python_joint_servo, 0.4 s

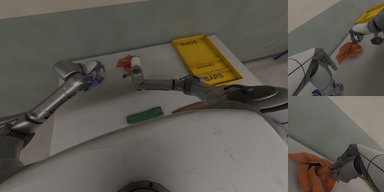R joints 33 29 -65 93 -31 -74 96, 686 -123 868, 55 -10 -83, 80 -20 56, 0, tips 17 42 135, 26 53 135, 6 52 136, -11 45 62. L joints 31 45 -46 121 32 -60 35, 604 121 936, 12 -13 -98, -81 56 -17, 27, tips 14 -21 134, 16 -81 136, 7 -47 80, -11 -44 71. Torso joints 784. Base. Camera 114 -19 1461, 41 -14 -90, -31 -95 0
right.servo_j([0.573, 0.506, -1.136, 1.618, -0.545, -1.299, 1.682])
right.gripper.move(0.000)
right.move_thumb(0.017, 0.042, 0.135)
right.move_index(0.026, 0.053, 0.135)
right.move_middle(0.006, 0.052, 0.136)
right.move_ring(-0.011, 0.045, 0.062)
left.servo_j([0.546, 0.789, -0.811, 2.112, 0.550, -1.042, 0.610])
left.gripper.move(0.027)
left.move_thumb(0.014, -0.021, 0.134)
left.move_index(0.016, -0.081, 0.136)
left.move_middle(0.007, -0.047, 0.080)
left.move_ring(-0.011, -0.044, 0.071)
torso.move(0.784)
base.move(0.000, 0.000, 0.000)

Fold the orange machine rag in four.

right.servo_j([0.608, 0.569, -1.098, 1.800, -0.438, -1.352, 1.559])
right.move_thumb(0.020, 0.063, 0.128)
right.move_index(0.022, 0.043, 0.131)
right.move_middle(0.005, 0.043, 0.130)
right.move_ring(-0.011, 0.047, 0.060)
left.servo_j([0.545, 0.788, -0.812, 2.111, 0.548, -1.040, 0.610])
left.move_thumb(0.014, -0.020, 0.134)
left.move_ring(-0.011, -0.043, 0.071)
torso.move(0.785)
